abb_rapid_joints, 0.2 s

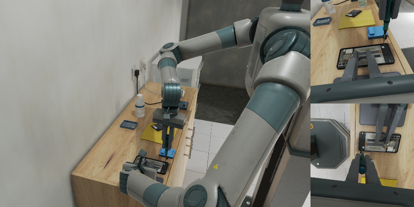R joints 70 1 -103 105 -113 83 24, 410 111 104, 1 0 -100, 99 -12 1, 14. L joints 31 49 -69 88 -54 44 -98, 480 154 19, 0 -87 -49, -100 0 0, 22. Torso joints 793. Base. Camera 282 878 726, 21 -86 -47, -97 -25 3
T_ROB_R: MoveAbsJ [70.5,1.4,-102.7,104.8,-113.1,83.0,23.8], vmax, fine, tool0;
T_ROB_R: g_MoveTo 13.7;
T_ROB_L: MoveAbsJ [31.0,49.4,-68.7,87.7,-53.7,44.1,-98.4], vmax, fine, tool0;
T_ROB_L: g_MoveTo 22.2;
Set_torso [792.7];
Set_base [0.0,0.0,0.0];

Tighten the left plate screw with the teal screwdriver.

T_ROB_R: MoveAbsJ [74.1,0.5,-106.3,104.9,-110.6,78.9,-8.8], vmax, fine, tool0;
T_ROB_R: g_MoveTo 0.3;
T_ROB_L: MoveAbsJ [31.1,49.5,-69.0,87.9,-54.2,43.8,-97.8], vmax, fine, tool0;
Set_torso [791.0];
Set_base [-0.1,0.0,0.0];
